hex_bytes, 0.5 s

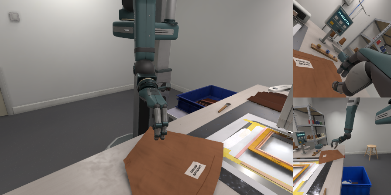R 47 274 397, 7 90 -42, 17 -43 -89, 22, tips 15 27 124, 21 64 125, 4 65 125. Camera 1142, 2 38 92, 100 -5 0

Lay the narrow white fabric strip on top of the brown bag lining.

DDE6F57FBB0B8B45C4C987FC7F2804803808801800805803
